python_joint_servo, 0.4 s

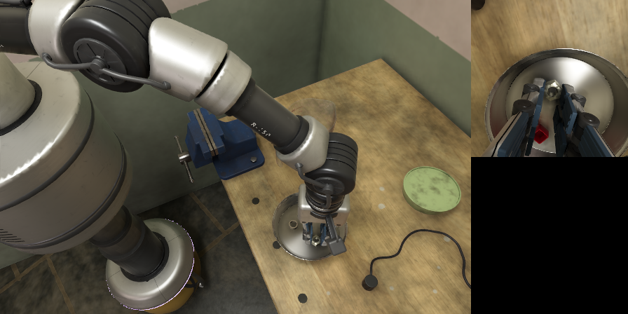R joints 91 82 52 0 47 -98, 14 -616 917, 0 0 -100, -11 99 0, 19. Torso joints 276. Camera -258 -593 1574, 53 24 -81, 24 -96 -13
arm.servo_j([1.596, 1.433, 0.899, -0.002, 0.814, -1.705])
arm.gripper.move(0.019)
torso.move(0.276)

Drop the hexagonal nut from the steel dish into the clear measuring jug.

arm.servo_j([1.592, 1.343, 0.976, -0.002, 0.826, -1.701])
arm.gripper.move(0.000)
